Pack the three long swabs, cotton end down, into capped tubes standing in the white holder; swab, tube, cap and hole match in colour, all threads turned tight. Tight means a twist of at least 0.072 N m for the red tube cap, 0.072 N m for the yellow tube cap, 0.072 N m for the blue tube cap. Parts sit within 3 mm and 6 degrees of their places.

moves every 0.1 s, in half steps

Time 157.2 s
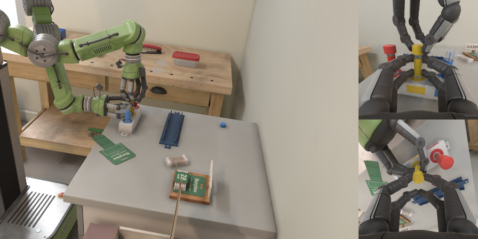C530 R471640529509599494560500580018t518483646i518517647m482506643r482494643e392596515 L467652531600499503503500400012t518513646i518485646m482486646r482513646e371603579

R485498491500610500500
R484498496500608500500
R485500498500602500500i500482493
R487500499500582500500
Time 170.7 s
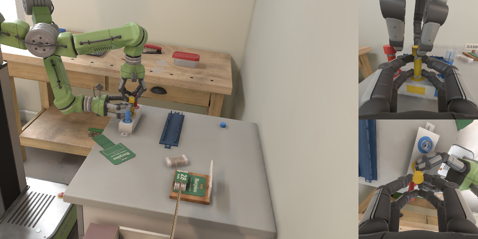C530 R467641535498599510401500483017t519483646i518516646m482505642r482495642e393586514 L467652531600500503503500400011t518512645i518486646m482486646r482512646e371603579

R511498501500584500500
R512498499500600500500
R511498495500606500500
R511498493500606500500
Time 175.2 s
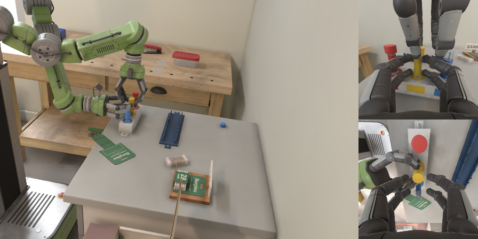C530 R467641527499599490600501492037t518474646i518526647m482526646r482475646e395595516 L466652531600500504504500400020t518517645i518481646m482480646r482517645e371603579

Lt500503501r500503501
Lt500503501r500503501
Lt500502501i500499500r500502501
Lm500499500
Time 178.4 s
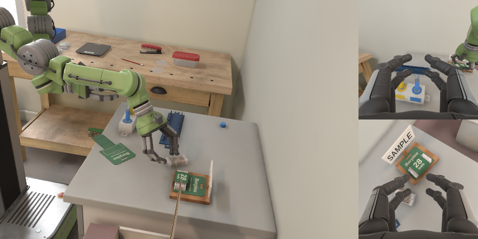C530 R507649453554578468426526439033t518475647i518525647m482525647r482476647e398592491 L455626515600500504504500400026t518520646i518479647m482479646r482521647e365595579

R513502495448434507500
R506502500462454505500
R503500503476472504500
R499500504488486501500
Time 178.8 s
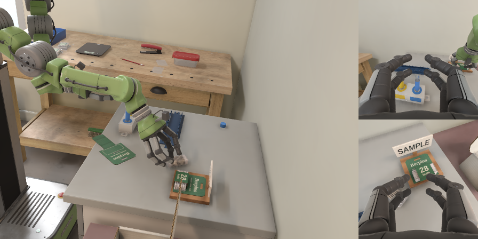C530 R509649452562571468454500411033t518475647i518525647m482525647r482476647e396594491 L454625515600500504504500400026t518520646i518479647m482479646r482521647e365595579

hold
hold
hold
R498496500500500500500
hold
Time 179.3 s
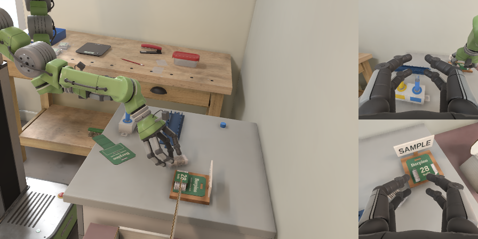C530 R509650452563571468455500411033t518475647i518525647m482525647r482476647e395595491 L455626515600500504504500400026t518520646i518479647m482479646r482521647e365595579

L499498504
R499498502
hold
L497500503
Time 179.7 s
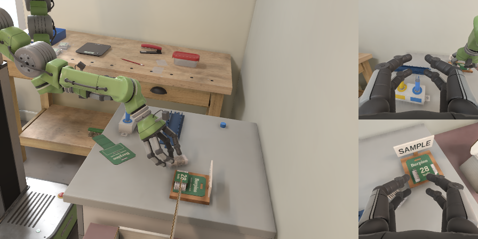C530 R509649452563571468455500411033t518475647i518525647m482525647r482476647e395595491 L455625516600500504504500400026t518520646i518479647m482479646r482521647e365595579

hold
B501500501
B506504509
B517510525
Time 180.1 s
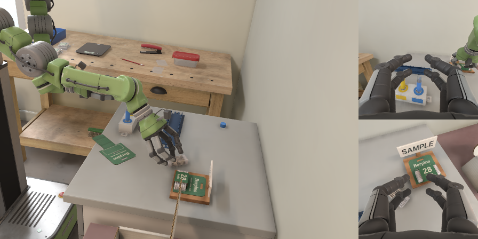C530 R512649455564571469456500410033t518475647i518525647m482525647r482476647e397595491 L456625518600500505505500400026t518520646i518479647m482479646r482521647e366595580

L503500505 B528517542
B537523555
B542528564
B545529567
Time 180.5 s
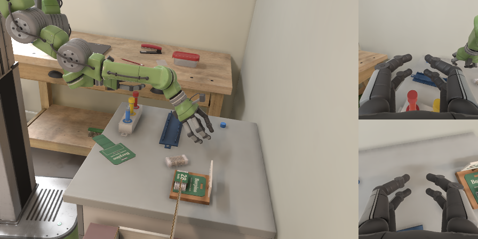C530 R545650497568571480472500404033t518475647i518525647m482525647r482476647e421594510 L479626549597500522522500403026t518520646i518479647m482479646r482521647e377595593

B543527564
B537523556
B527518543
B517511527
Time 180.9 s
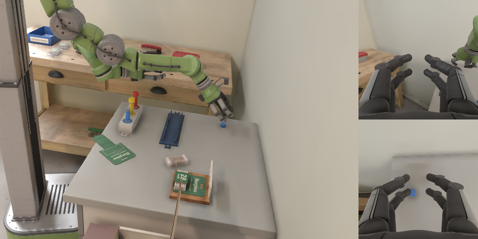C530 R567650538570571490487499401033t518475647i518525647m482525647r482476647e444595534 L494626580593501537537499407026t518520646i518479647m482479646r482521647e387595609

hold
hold
hold
hold
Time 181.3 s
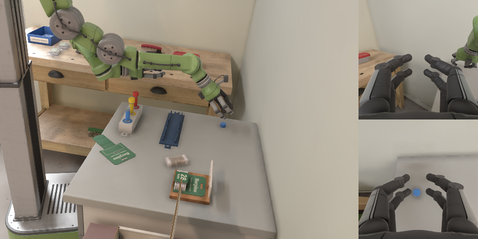C530 R566649539570571491488500401033t518475647i518525647m482525647r482476647e446595537 L493625580593500537537500407026t518520646i518479647m482479646r482521647e388595610

hold
R503500508
hold
hold
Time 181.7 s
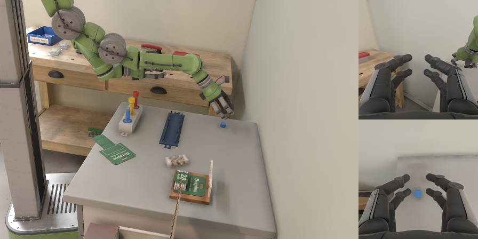C530 R567650540570571491488500401033t518475647i518525647m482525647r482476647e447595537 L494626581593500537537500407026t518520646i518479647m482479646r482521647e388595610

hold
hold
hold
hold
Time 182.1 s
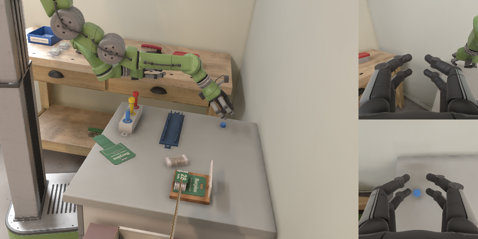C530 R567649539570571491488500401033t518475647i518525647m482525647r482476647e446595537 L493625580593500537537500407026t518520646i518479647m482479646r482521647e388595610

hold
hold
hold
R496500502
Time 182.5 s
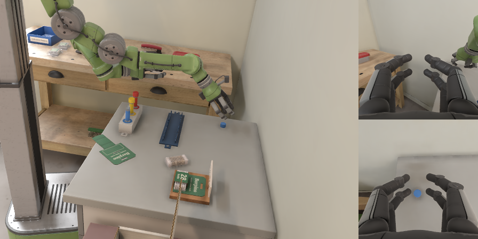C530 R567650539570571491488500401033t518475647i518525647m482525647r482476647e446595537 L494626581593500537537500407026t518520646i518479647m482479646r482521647e388595610

R498504502
R500516504
R499526506
R499534508
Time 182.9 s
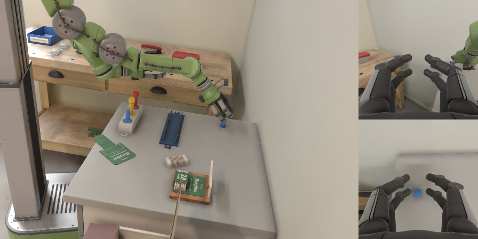C530 R567654540570571491488500401033t518475647i518525647m482525647r482476647e447595537 L494626581593500537537500407026t518520646i518479647m482479646r482521647e388595610

R499532506
R498530504
R496522504
R496514502
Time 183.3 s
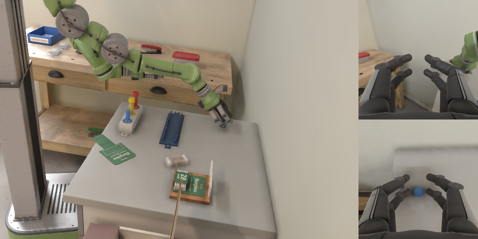C530 R567660541570571491488500401033t518475647i518525647m482525647r482476647e449595538 L494626581593500537537500407026t518520646i518479647m482479646r482521647e388595610

R498508502
R498502500
hold
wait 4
R498496504
